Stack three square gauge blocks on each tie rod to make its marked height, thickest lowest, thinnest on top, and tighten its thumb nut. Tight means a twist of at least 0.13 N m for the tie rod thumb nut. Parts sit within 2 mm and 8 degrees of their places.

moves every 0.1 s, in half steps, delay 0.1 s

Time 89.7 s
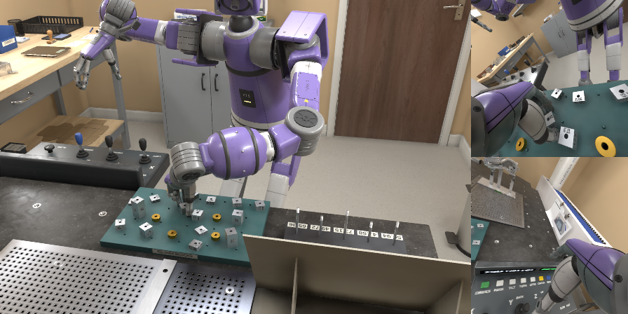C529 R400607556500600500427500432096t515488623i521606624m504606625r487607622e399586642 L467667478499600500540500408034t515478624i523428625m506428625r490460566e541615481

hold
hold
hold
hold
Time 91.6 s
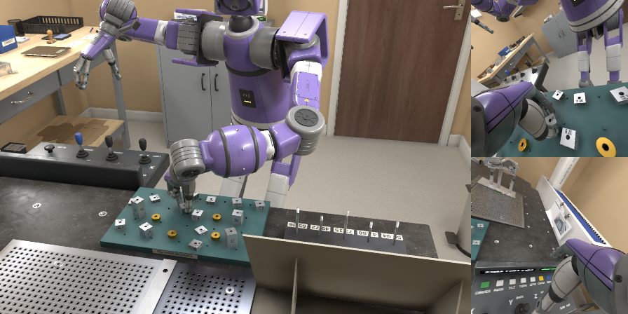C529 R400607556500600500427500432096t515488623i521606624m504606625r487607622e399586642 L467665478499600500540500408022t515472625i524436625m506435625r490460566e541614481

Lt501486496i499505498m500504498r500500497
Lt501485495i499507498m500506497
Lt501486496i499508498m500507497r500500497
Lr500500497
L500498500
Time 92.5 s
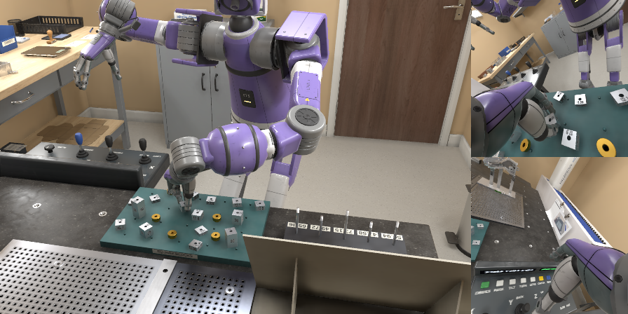C529 R400607556500600500427500432096t515488623i521606624m504606625r487607622e399586642 L468662478499600500541500409019t515470624i524436625m506436625r490460559e543613480

L536462488500476500500
L548470486500468500500r500499498
L554480484500466500500
L554484484502464500500e579488506
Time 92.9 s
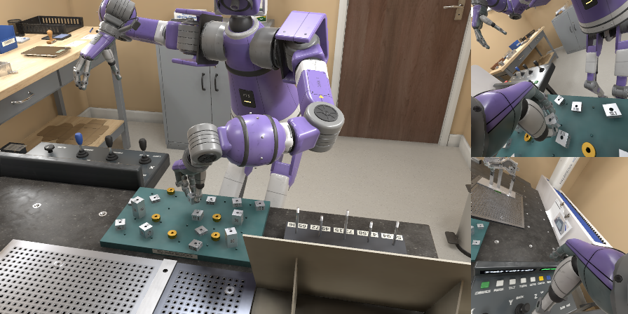C529 R400607556500600500427500432096t515488623i521606624m504606625r487607622e399586642 L476655475499600500558500419019t515470624i524436625m506436625r490458557e558611480

L553486482502464500500e578484510
L556488484500464500500
L556490484500466500500
L556490484502466500500
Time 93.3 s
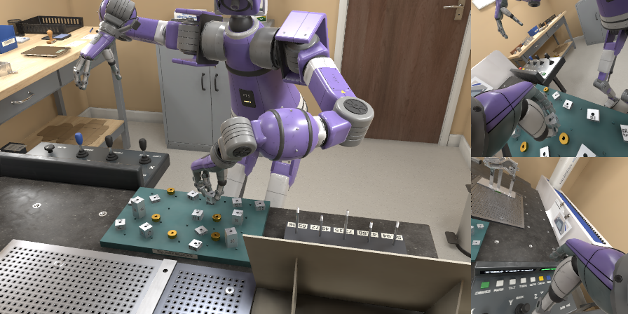C529 R400607556500600500427500432096t515488623i521606624m504606625r487607622e399586642 L489652471500600500578500438019t515470624i524436625m506436625r490458556e575608483

L553488482502464500500
L556490484500464500500
L556488484500464500500
L556488484500464500500
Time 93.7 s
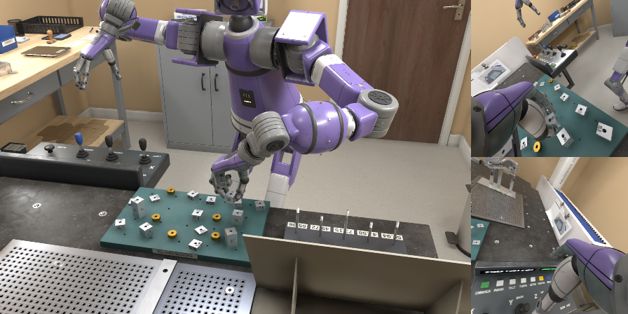C529 R400607556500600500427500432096t515488623i521606624m504606625r487607622e399586642 L501650467500600500592500461019t515470624i524436625m506436625r490458556e589604488

L553488482500464500500
L553490482500466500500
L556490484500464500500
L556490484502464500500
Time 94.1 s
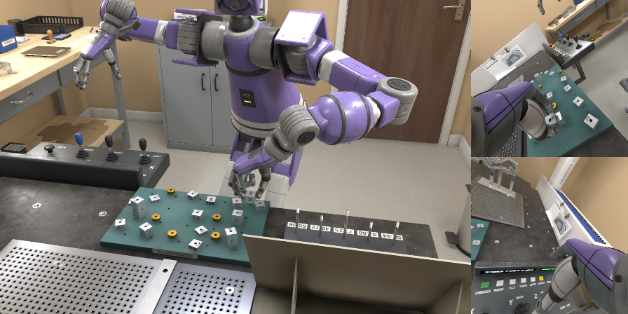C529 R400607556500600500427500432096t515488623i521606624m504606625r487607622e399586642 L513648464499600500599501488019t515470624i524436625m506436625r490458556e602598496

L554488484500464500500
L555488482500464500500
L556488484500464500500t503486496r500499499
L556488484500464500500
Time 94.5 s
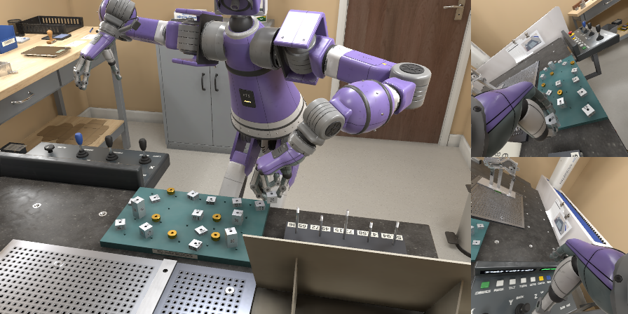C529 R400607556500600500427500432096t515488623i521606624m504606625r487607622e399586642 L525645460499600500599501515019t515470624i524436625m506436625r490458556e611591505

L554488484500464500500
L554488484500466498500
L555488482500464498500
L553490482500464500500
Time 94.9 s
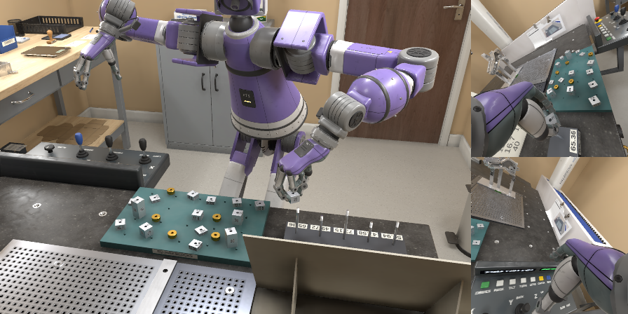C529 R400607556500600500427500432096t515488623i521606624m504606625r487607622e399586642 L537643456500600500591500542019t516470624i524436625m506436625r490457555e616584513

L554490484500464500500e517480533
L556488484500464500500
L556488484500464500500
L556490484502464500500
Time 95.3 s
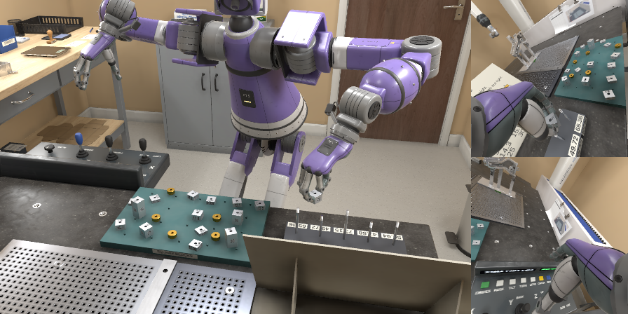C529 R400607556500600500427500432096t515488623i521606624m504606625r487607622e399586642 L549640452500600500576500565019t516470624i524436625m506436625r490457555e620580520

L554488484500466500500t501486496
L553488482500466498500
L556490484500464498500
L556494484500462500500
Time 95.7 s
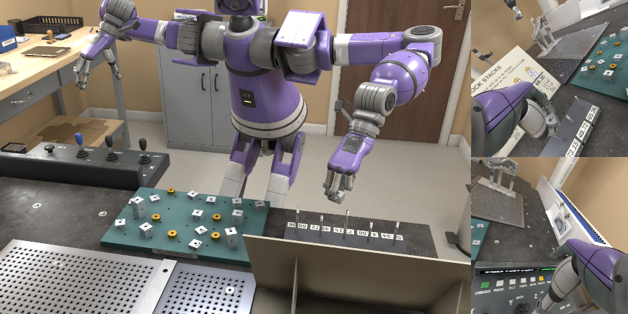C529 R400607556500600500427500432096t515488623i521606624m504606625r487607622e399586642 L561638449500600500556500583019t516470624i524436625m506436625r490457555e622575526

L554498484500464500500
L553504482500464498500
L548516486500468498500
L541526489500474500500
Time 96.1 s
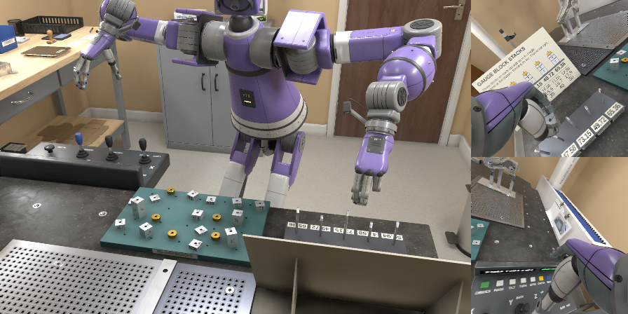C529 R400607556500600500427500432096t515488623i521606624m504606625r487607622e399586642 L573638445500600500531500595019t516470624i524436625m506436625r490457555e622573528

L529530492500482500500
L515530495500490500500
L505524497
L502516500
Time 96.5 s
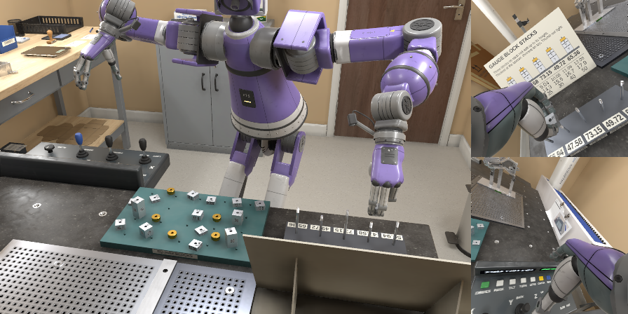C529 R400607556500600500427500432096t515488623i521606624m504606625r487607622e399586642 L578645443500600501519499598019t516470624i524436625m506436625r490457555e622574527

L500508500
hold
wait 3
L498500500
L494502501
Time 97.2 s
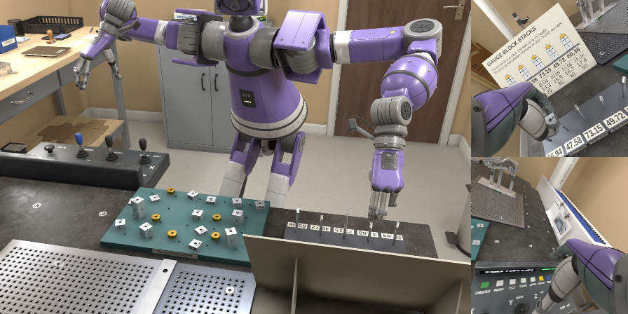C529 R400607556500600500427500432096t515488623i521606624m504606625r487607622e399586642 L579646443500600500519500598019t516470624i524436625m506436625r490457555e622574527

L492506502
L496508501
L498510500
L500512500
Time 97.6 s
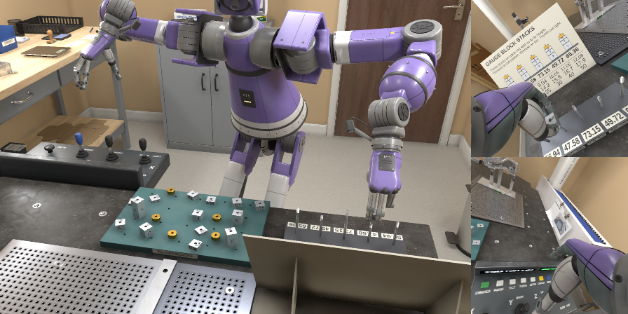C529 R400607556500600500427500432096t515488623i521606624m504606625r487607622e399586642 L577648443500600500519500598019t516470624i524436625m506436625r490457555e622575526

L502512500
L500510500
L500508500
hold
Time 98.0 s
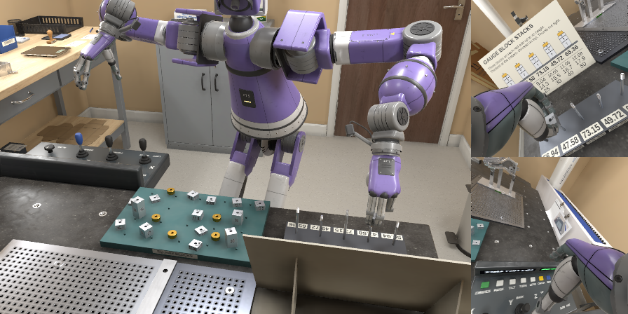C529 R400607556500600500427500432096t515488623i521606624m504606625r487607622e399586642 L577650443500600500519500598019t516470624i524436625m506436625r490457555e622575525

Lt500487496m500506498
L500500502
hold
L500502500
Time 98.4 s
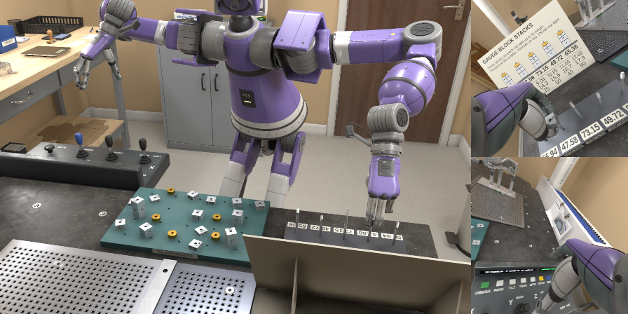C529 R400607556500600500427500432096t515488623i521606624m504606625r487607622e399586642 L578651444500600500519500598019t515470624i524436625m507436625r490457555e622575526

L500508500
L500516500
L500528500
L500536500
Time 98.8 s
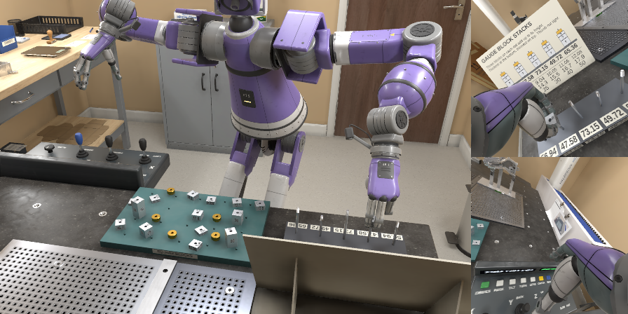C529 R400607556500600500427500432096t515488623i521606624m504606625r487607622e399586642 L578653443500600500519500598019t515470624i524436625m507435625r490457555e621576524

L500536500
L500530500
L500524500t502487497
L500518500
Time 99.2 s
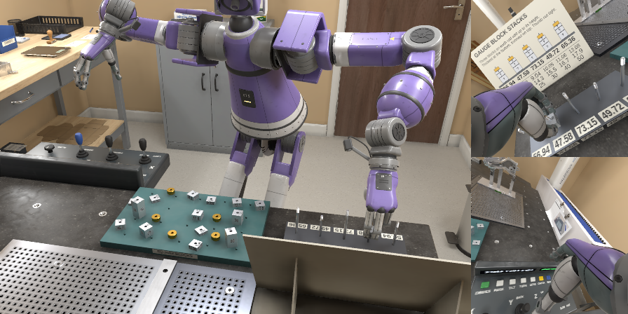C529 R400607556500600500427500432096t515488623i521606624m504606625r487607622e399586642 L578661443500600501519500598019t515470624i524436625m507436625r490457555e621578522

L500510500
L500506500
hold
hold
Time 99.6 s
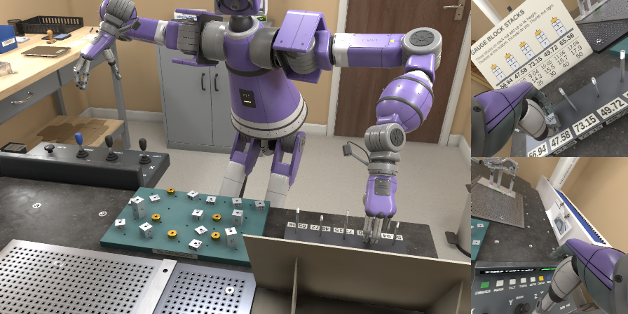C529 R400607556500600500427500432096t515488623i521606624m504606625r487607622e399586642 L577663443500600500519500598019t515470624i524436625m507436625r490457555e620579521

hold
L500502500
L500506500
L500510500
L500508500
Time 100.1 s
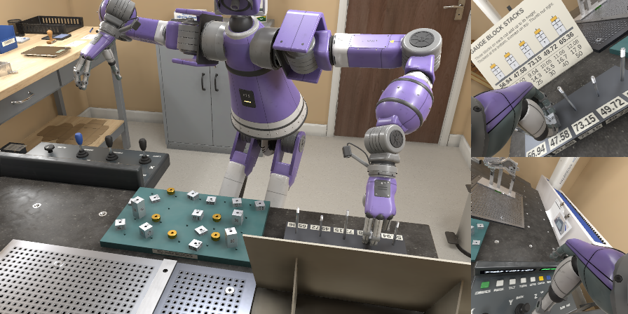C529 R400607556500600500427500432096t515488623i521606624m504606625r487607622e399586642 L577664443500600500519500598019t515471624i524436625m507436625r490457555e620579521

L500500500
Lt503486496m499506498
L500500500
hold
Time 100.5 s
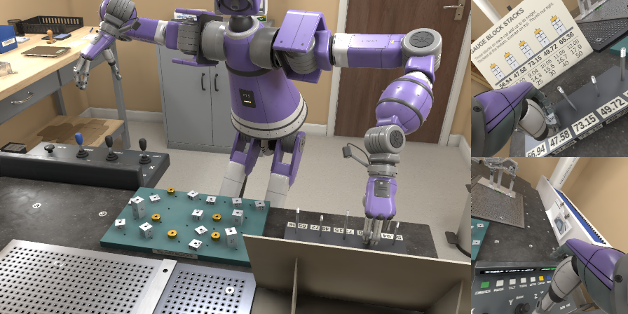C529 R400607556500600500427500432096t515488623i521606624m504606625r487607622e399586642 L578664443500600500519500598019t516471624i524436625m506436625r490457555e620579521

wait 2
Lt501491498i499505499m500504499
L500498500t500498500i500501500m500501500
Lt500501500i500499500m500499500
Lt500501500i500499500m500499500
Lt500502500i500498500m500498500
Lt500502500i500497500m500497500
Lt500505500i500495500m500495500r500501503
